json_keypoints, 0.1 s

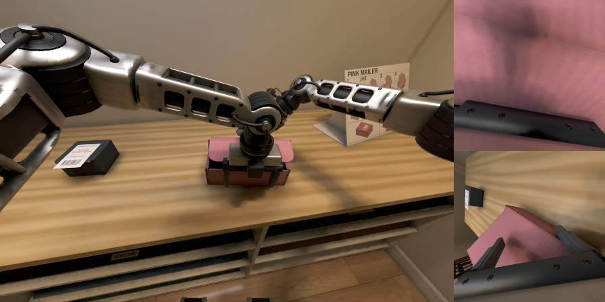R 570 -79 104, 2 67 -74, 54 -63 -55, 106. L 385 -61 72, 6 0 -100, -1 -100 0, 110. Base. Head 0 40. Camera 124 0 402, 76 0 -64, 0 -100 0
{"right": {"points": [567.4, -159.2, 192.9, 535.8, -39.3, 138.5, 604.2, -118.6, 69.0]}, "left": {"points": [378.0, -60.6, 191.4, 383.8, -125.4, 71.5, 385.4, 4.2, 71.6]}, "base": [0.0, 0.0, 0.000], "head": [0.001, 0.701]}

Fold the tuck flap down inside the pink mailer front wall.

{"right": {"points": [565.8, -157.6, 190.6, 533.1, -37.7, 137.2, 599.3, -116.2, 66.3]}, "left": {"points": [395.4, -59.6, 176.5, 400.0, -124.4, 56.6, 399.6, 5.3, 56.6]}, "base": [0.1, 0.0, 0.000]}
